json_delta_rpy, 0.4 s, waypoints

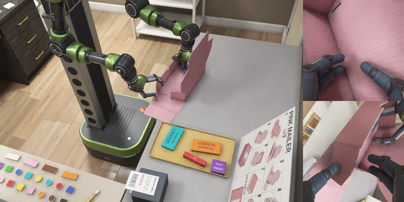R 417 -177 68, 63 48 -62, 40 48 78, 53, tips 0 -36 146, 12 34 147, -12 34 147. L 538 -20 28, 30 -50 -82, -63 54 -56, 28, tips 0 21 144, 12 -24 147, -12 -24 147. Base. Camera 818 -1085 1096, -29 60 -75, 93 35 -9

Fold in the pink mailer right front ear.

{"right": {"position": {"x": 33.3, "y": 20.3, "z": -7.7}, "rotation": {"roll": 1.8, "pitch": -1.0, "yaw": 19.2}, "thumb": {"thumb_x": 0.0, "thumb_y": 0.1, "thumb_z": 0.1}, "index": {"index_x": 0.0, "index_y": 0.4, "index_z": 0.1}, "middle": {"middle_x": 0.0, "middle_y": -0.2, "middle_z": 0.1}}, "left": {"position": {"x": -4.0, "y": 0.1, "z": -15.9}, "rotation": {"roll": -0.1, "pitch": 0.6, "yaw": -0.1}, "grip": 0.51, "thumb": {"thumb_x": 0.0, "thumb_y": 36.0, "thumb_z": 2.9}, "index": {"index_x": 0.0, "index_y": 0.1, "index_z": -0.1}, "middle": {"middle_x": 0.0, "middle_y": 0.0, "middle_z": -0.2}}, "base": {"forward": 0.0, "left": -0.1, "turn_left": 0.0}}
